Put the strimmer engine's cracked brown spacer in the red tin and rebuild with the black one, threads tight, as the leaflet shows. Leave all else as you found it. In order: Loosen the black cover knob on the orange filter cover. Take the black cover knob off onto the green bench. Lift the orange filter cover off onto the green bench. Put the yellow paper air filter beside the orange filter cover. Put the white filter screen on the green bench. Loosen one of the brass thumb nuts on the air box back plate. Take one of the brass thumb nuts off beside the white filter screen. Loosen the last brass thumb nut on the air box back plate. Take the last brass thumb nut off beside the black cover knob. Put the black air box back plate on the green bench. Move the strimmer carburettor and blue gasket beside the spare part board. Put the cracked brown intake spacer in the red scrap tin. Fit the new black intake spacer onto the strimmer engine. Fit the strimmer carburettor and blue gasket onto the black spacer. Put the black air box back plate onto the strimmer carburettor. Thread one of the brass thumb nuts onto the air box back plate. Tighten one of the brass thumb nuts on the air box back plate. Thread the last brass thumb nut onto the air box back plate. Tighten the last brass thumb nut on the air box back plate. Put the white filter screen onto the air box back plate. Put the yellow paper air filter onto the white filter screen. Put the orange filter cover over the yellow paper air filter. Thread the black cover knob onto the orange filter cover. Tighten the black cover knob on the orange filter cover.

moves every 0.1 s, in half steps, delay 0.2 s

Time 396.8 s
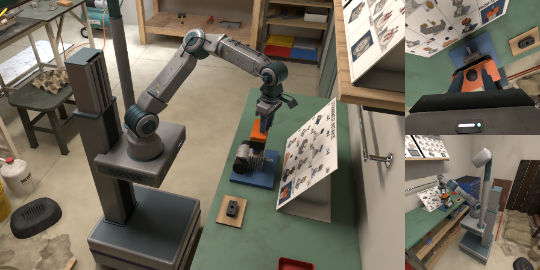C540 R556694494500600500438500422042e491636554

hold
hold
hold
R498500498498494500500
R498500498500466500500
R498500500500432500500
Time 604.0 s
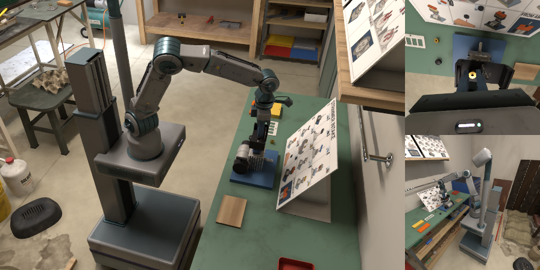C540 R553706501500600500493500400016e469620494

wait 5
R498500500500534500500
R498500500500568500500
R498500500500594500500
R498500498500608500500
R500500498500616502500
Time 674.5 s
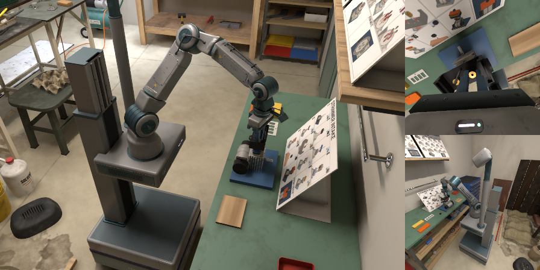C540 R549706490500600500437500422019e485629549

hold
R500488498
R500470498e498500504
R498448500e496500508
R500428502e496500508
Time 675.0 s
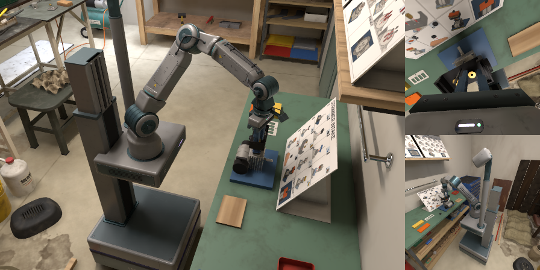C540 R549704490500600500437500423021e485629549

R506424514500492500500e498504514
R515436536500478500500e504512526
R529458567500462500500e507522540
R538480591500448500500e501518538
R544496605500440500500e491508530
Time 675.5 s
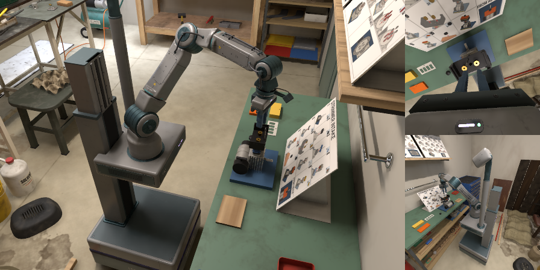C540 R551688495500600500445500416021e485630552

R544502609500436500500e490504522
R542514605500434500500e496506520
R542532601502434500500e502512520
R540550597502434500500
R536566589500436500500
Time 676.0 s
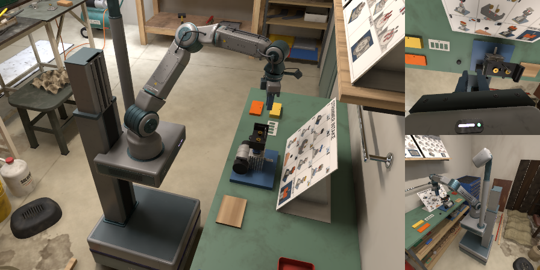C540 R563688523500600499499499400021e483633561

R535574583500438498500e512518514
R533576581502438498500e516522514
R533576579502438498500
R533580579500438500500
R531584573500438500500
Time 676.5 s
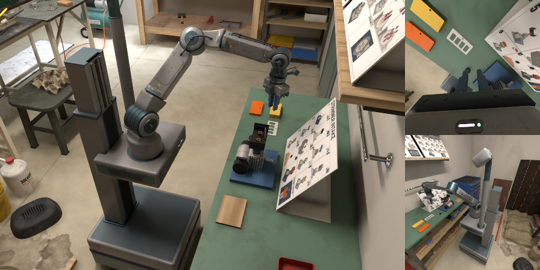C540 R573707546500600500555500417021e487638566

R527588560502438498500
R517586544502442498500
R510576524500452498500
R504558512500464498500
R502538504500478500500
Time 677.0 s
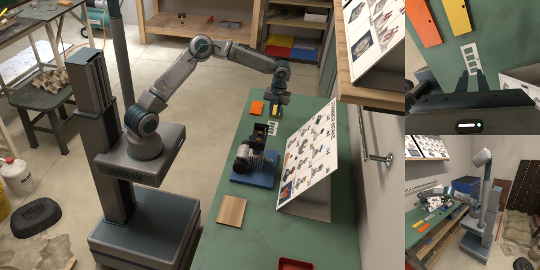C540 R579729562500600500591500458021e494648570

R500522500500488500500
hold
hold
hold
hold
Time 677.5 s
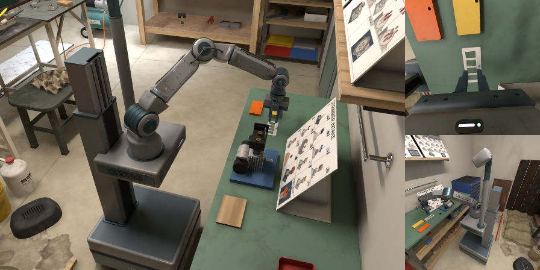C540 R580737562500600499596500473021e496651570

R500500500502500500540
R500500500502500500540
R500500498500500500540
R500500500500500500515
R500500500
hold
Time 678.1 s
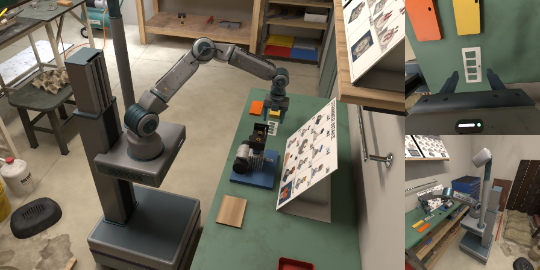C540 R580737562500600500596500473072e496651570

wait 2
R500512500
R502526500
R502538498498502500500
R500540498e508522512
R498534500500500500500e506518510
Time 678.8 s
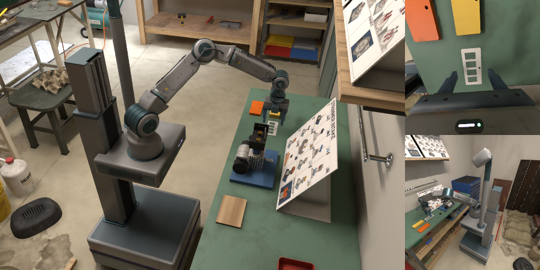C540 R580741562500600500596500472072e497652570

R500522500
R500510498
hold
hold
R500500500
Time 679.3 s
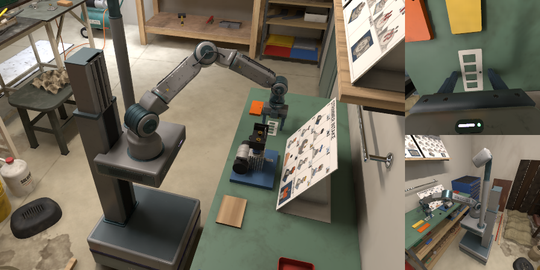C540 R580747562500600500596500472072e498656572

R500502500
R500506500
R500506500
R500506500
R500500500
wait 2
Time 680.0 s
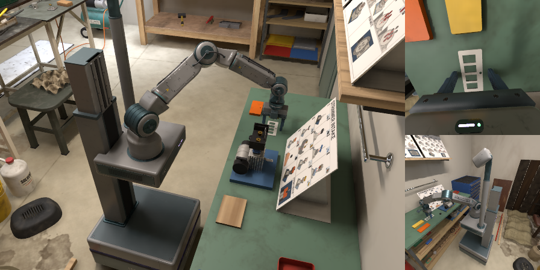C540 R580748562500600500596500472072e498656572

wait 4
R500498500
hold
hold
hold
R500500500500500500473
hold
hold
hold
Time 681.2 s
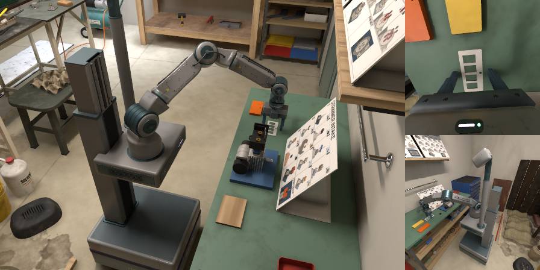C540 R580748562500600500596500472060e498656572

R500486500
R500464500500500500495
R498432498
R494402494
R484386482
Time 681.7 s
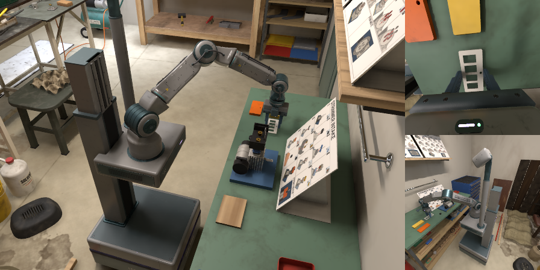C540 R580743562500600500596500472050e498654571

R467390461
R451400443e448434473
R443410433e443434471
R439416429e443436465
R437418427e441438459
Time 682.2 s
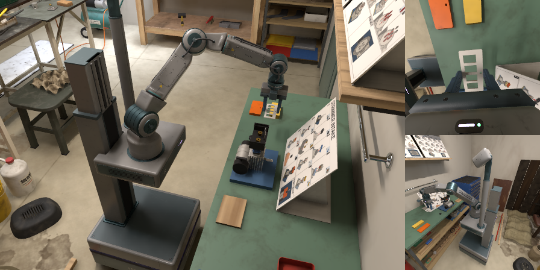C540 R571713551501600500596499472050e485636564

R437418427e439444455
R439420427e441448453
R441430419e445454449
R446446409e455462449
R456470403e469474453
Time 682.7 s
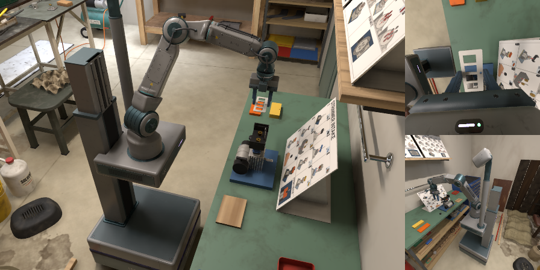C540 R556693534500600500596500472050e472623554

R468492399500500500500e487484460
R474508400e499492466
R478514402e507496472
R481514420
R487510444
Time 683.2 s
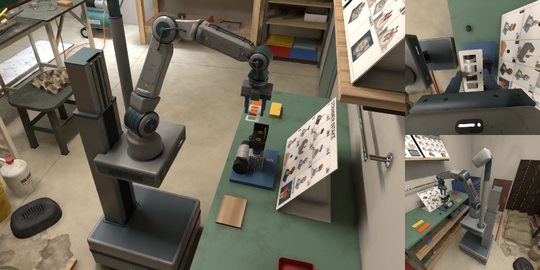C540 R546689508500600500596500472050e465617542

R493506468
R498502486
hold
hold
hold
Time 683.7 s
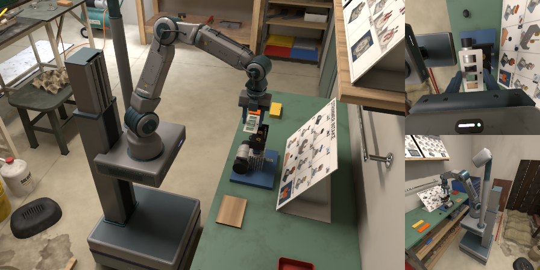C540 R543691497500600500596500472050e467617538

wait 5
R502500500
R506500498
R510502496
R510502496500498500500
R510502496
R510500496
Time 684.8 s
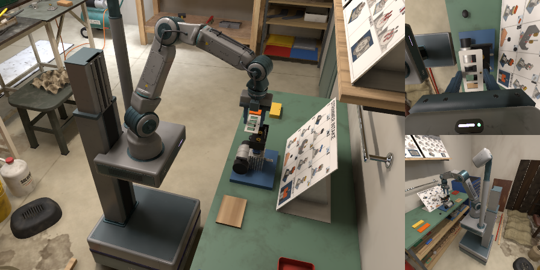C540 R545691497500600500596500472050e469617539

R510502496
R510502498
R510502498
R510502498
R510502496
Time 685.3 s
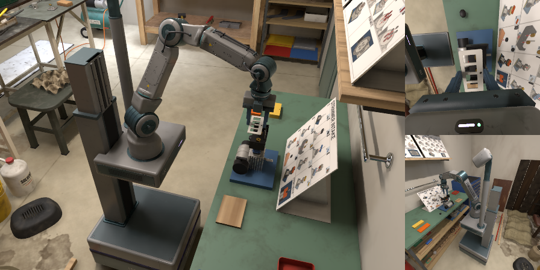C540 R547691496500600500596500473050e471619539

R510502496
R510502496
R510502496
R508502498
R504504500
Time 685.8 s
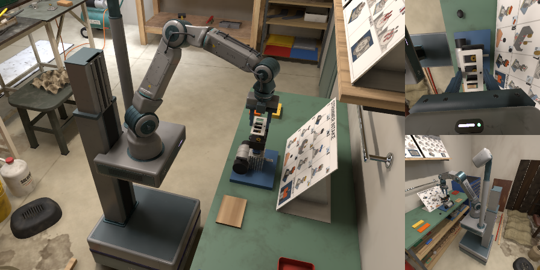C540 R550692495500600500596500473050e475620539

R502506500
R500508500
R500510500
R500510498
R500510498
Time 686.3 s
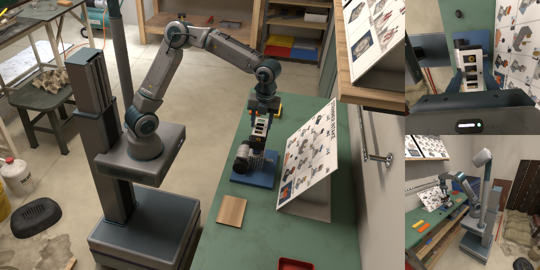C540 R551694495500600500596500473050e476621540

R498510500
R498510500
R500508498
R500510498
R500510498
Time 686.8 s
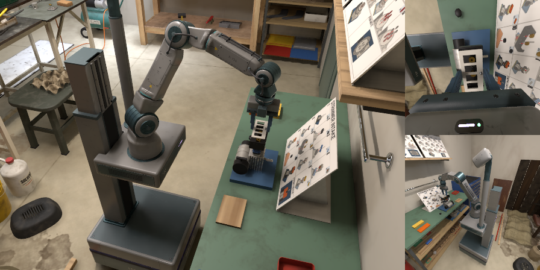C540 R551696495500600500596500473050e476621540

R500510498
R500508498
R498508498
R498508498
R500508498
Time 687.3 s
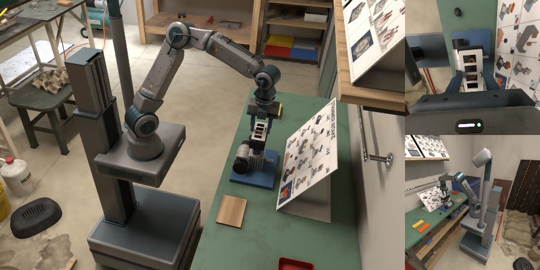C540 R551698495500600500596500473050e477622540

R500508498
R500508498
R498508500
R498506500
R500506500
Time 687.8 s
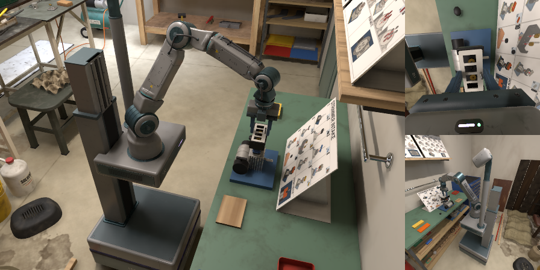C540 R551701495500600500596500473050e478622540

R500508498
R500510498
R500508498
hold
R500500500
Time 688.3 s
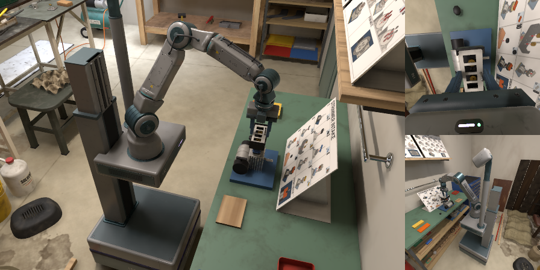C540 R551702495500600500596500473050e478622540

hold
hold
hold
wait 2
R500500498500500500522
hold
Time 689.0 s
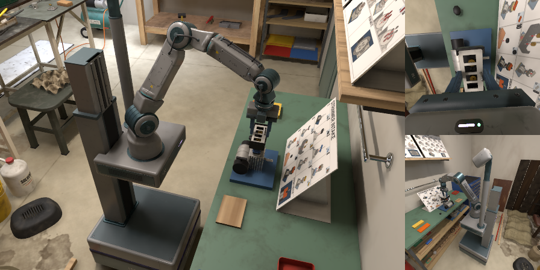C540 R551702495500600500596500473050e478622540

R500500500
hold
hold
R500486500
R500466500
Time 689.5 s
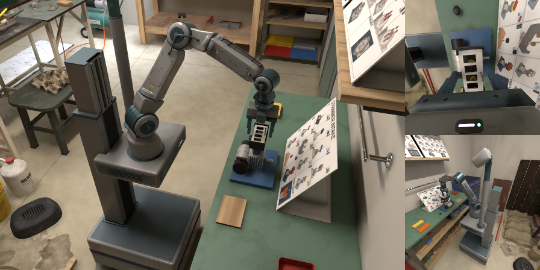C540 R551702495500600500596500473072e478622540

R500442502
R502424506
R513434534
R527460572
R538484601
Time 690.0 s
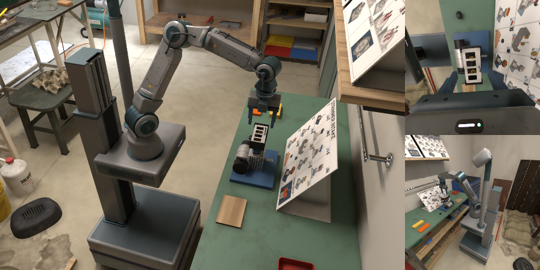C540 R551689496500600500596500473072e475620539

R540498609e513518544
R540510609
R540520611
R540532607
R538542601
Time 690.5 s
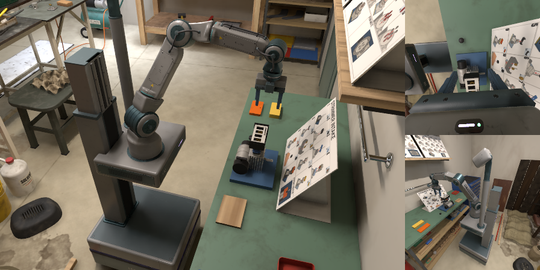C540 R561687523500600500596500473072e476623548

R538550601500500500500
R538550599
R538552599e531546547
R536552599e531550547
R536552599e531554543
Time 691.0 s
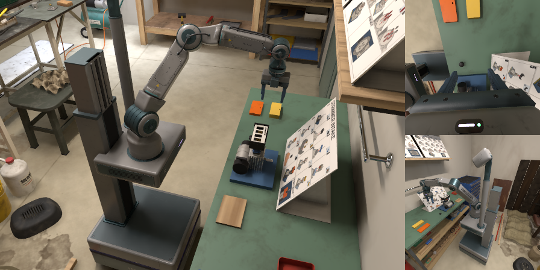C540 R573700553500600500596500473072e485635562

R536550599
R538550599
R538552599
R536556595
R534562591
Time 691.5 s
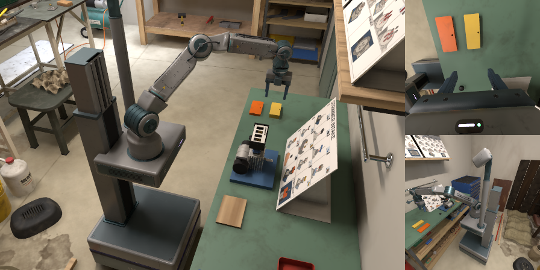C540 R582712577500600500596500473072e493647570

R529572573
R519582548
R510570526
R506548510
R502524502
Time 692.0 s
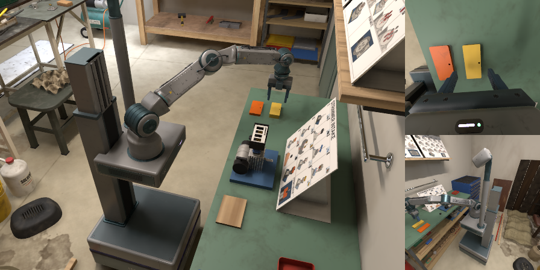C540 R589731596500600500596500473072e503666575

R500508498
hold
R500498498500502500500
hold
R500500500500500500500
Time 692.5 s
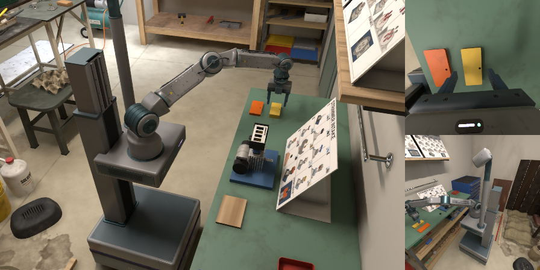C540 R589736596500600500596500473072e504669576

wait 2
R500514498
R500528500
R500542500
R500546500e500520512
R500538500
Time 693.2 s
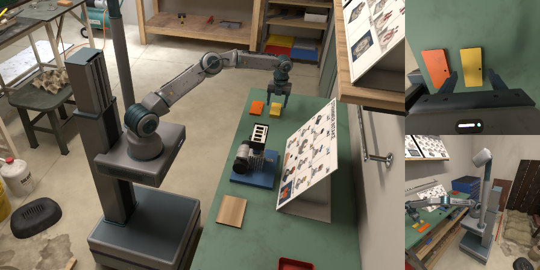C540 R589739596500600500596500472072e504670576

R500524502
R500510500
hold
hold
hold
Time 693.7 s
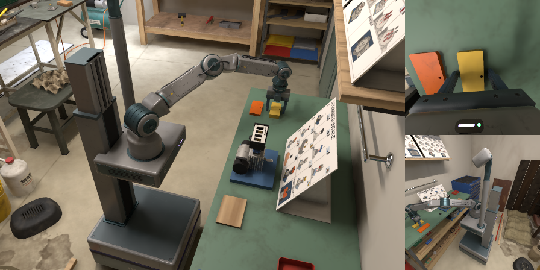C540 R590747596500600500596500473072e504674578

R500500500500498500474
hold
R498500500500500500500
hold
R500488500
R500468500500500500495
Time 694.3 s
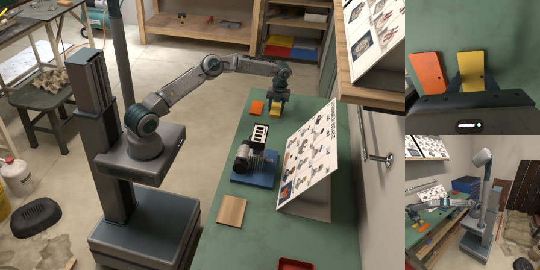C540 R589747596500600500596500473049e504674578

R500440498
R498410494
R488396480
R475402456
R461418433
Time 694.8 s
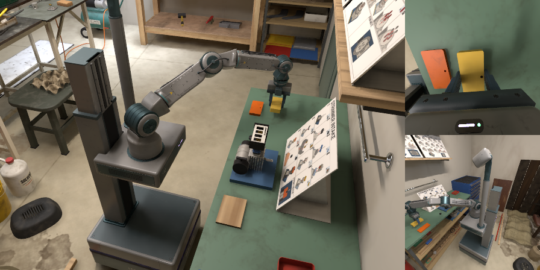C540 R589736596500600500596500473050e504669576

R453434417e444418489
R450444409e444422485
R448446409e446426477
R448446409e449430471
R446448407e451436467
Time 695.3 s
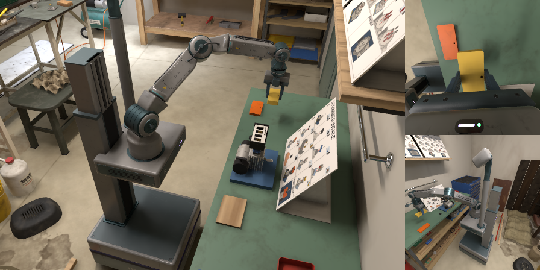C540 R579715579500600500596500473050e491648572

R448448407
R450446407
R450446409
R448446409
R450450407
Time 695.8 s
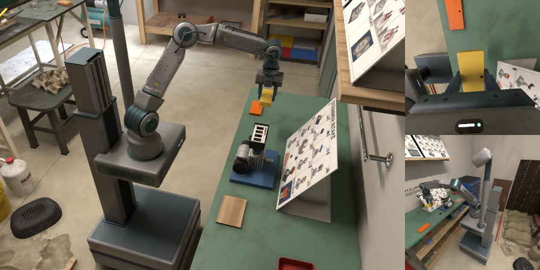C540 R566701554500600500596500473050e478630562

R452454405
R456464403e467472457
R462478403
R468492403
R474502406
